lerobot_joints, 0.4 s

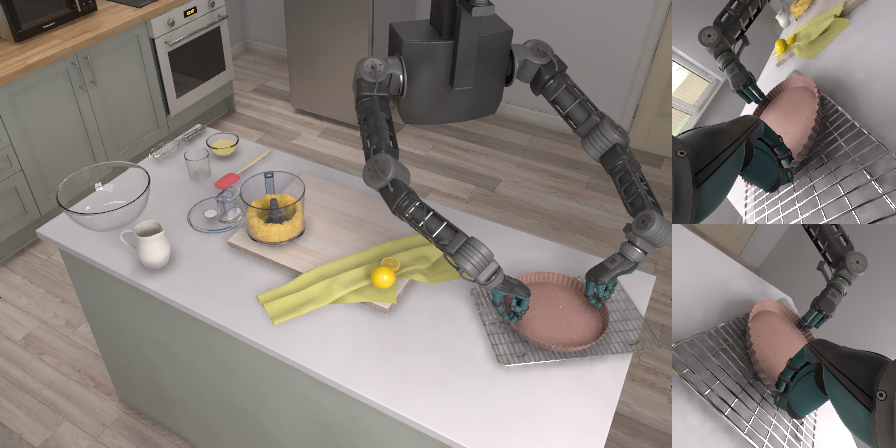R joints 62 9 -48 42 79 -67 -80, 702 -59 45, 24 2 -97, -2 100 2, 0, tips 16 38 123, 22 53 124, 6 51 126, -10 43 56. L joints 63 24 -55 46 92 -68 -87, 700 179 42, 24 -2 -97, 0 100 -2, 0, tips 15 -38 124, 25 -52 125, 5 -51 123, -10 -43 56. Torso joints 409. Base. Camera 1624 -660 1180, -76 14 -63, 20 98 -2
{"right_j1.pos": 62.5, "right_j2.pos": 9.4, "right_j3.pos": -48.2, "right_j4.pos": 42.1, "right_j5.pos": 78.6, "right_j6.pos": -67.2, "right_j7.pos": -80.4, "right_grip.pos": 0, "right_thumb_x.pos": 16.4, "right_thumb_y.pos": 37.7, "right_thumb_z.pos": 122.5, "right_index_x.pos": 22.5, "right_index_y.pos": 53.0, "right_index_z.pos": 123.6, "right_middle_x.pos": 6.2, "right_middle_y.pos": 51.4, "right_middle_z.pos": 126.0, "right_ring_x.pos": -10.2, "right_ring_y.pos": 42.9, "right_ring_z.pos": 55.6, "left_j1.pos": 63.0, "left_j2.pos": 23.7, "left_j3.pos": -54.9, "left_j4.pos": 46.3, "left_j5.pos": 92.4, "left_j6.pos": -68.3, "left_j7.pos": -86.8, "left_grip.pos": 0, "left_thumb_x.pos": 15.1, "left_thumb_y.pos": -38.0, "left_thumb_z.pos": 123.8, "left_index_x.pos": 25.2, "left_index_y.pos": -51.8, "left_index_z.pos": 124.8, "left_middle_x.pos": 5.2, "left_middle_y.pos": -51.1, "left_middle_z.pos": 123.1, "left_ring_x.pos": -9.8, "left_ring_y.pos": -43.0, "left_ring_z.pos": 55.6, "t1.pos": 408.7, "forward.pos": 0.0, "left.pos": 0.0, "turn_left.pos": 0.0}

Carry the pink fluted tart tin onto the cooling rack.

{"right_j1.pos": 61.9, "right_j2.pos": 8.8, "right_j3.pos": -48.2, "right_j4.pos": 40.8, "right_j5.pos": 78.3, "right_j6.pos": -66.2, "right_j7.pos": -81.3, "right_grip.pos": 0, "right_thumb_x.pos": 16.6, "right_thumb_y.pos": 58.1, "right_thumb_z.pos": 113.5, "right_index_x.pos": 22.2, "right_index_y.pos": 51.0, "right_index_z.pos": 122.9, "right_middle_x.pos": 4.3, "right_middle_y.pos": 31.6, "right_middle_z.pos": 113.0, "right_ring_x.pos": -10.2, "right_ring_y.pos": 42.5, "right_ring_z.pos": 56.0, "left_j1.pos": 62.2, "left_j2.pos": 23.2, "left_j3.pos": -54.9, "left_j4.pos": 45.4, "left_j5.pos": 91.9, "left_j6.pos": -67.5, "left_j7.pos": -87.7, "left_grip.pos": 0, "left_thumb_x.pos": 16.4, "left_thumb_y.pos": -62.4, "left_thumb_z.pos": 112.7, "left_index_x.pos": 20.8, "left_index_y.pos": -39.3, "left_index_z.pos": 119.0, "left_middle_x.pos": 5.6, "left_middle_y.pos": -40.9, "left_middle_z.pos": 117.8, "left_ring_x.pos": -9.8, "left_ring_y.pos": -42.6, "left_ring_z.pos": 55.9, "t1.pos": 408.3, "forward.pos": -0.2, "left.pos": 0.2, "turn_left.pos": 0.0}
